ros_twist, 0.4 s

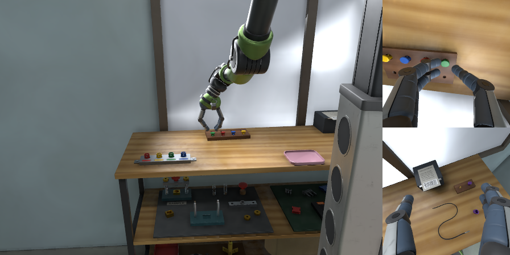R 606 -174 203, 71 -6 -71, -9 -100 0, 126, tips 0 -75 146, 12 74 147, -12 74 147. L 590 433 55, 1 -5 -100, -23 97 -5, 21, tips 0 19 145, 12 -18 147, -12 -19 147. Base. Camera -615 285 494, 92 18 -34, 18 -98 -3

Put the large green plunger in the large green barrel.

right_twist: {linear: {x: 0.000, y: 0.000, z: 0.000}, angular: {x: 0.00, y: 0.00, z: 0.00}}
right_gripper: {position: 0.126}
right_thumb: {thumb_x: 0.000, thumb_y: 0.000, thumb_z: 0.000}
right_index: {index_x: 0.000, index_y: 0.000, index_z: 0.000}
right_middle: {middle_x: 0.000, middle_y: 0.000, middle_z: 0.000}
left_twist: {linear: {x: -0.002, y: 0.001, z: -0.012}, angular: {x: 0.00, y: 0.00, z: 0.01}}
left_gripper: {position: 0.021}
left_thumb: {thumb_x: 0.000, thumb_y: 0.000, thumb_z: 0.000}
left_index: {index_x: 0.000, index_y: 0.000, index_z: 0.000}
left_middle: {middle_x: 0.000, middle_y: 0.000, middle_z: 0.000}
cmd_vel: {linear: {x: 0.000, y: 0.000}, angular: {z: 0.000}}
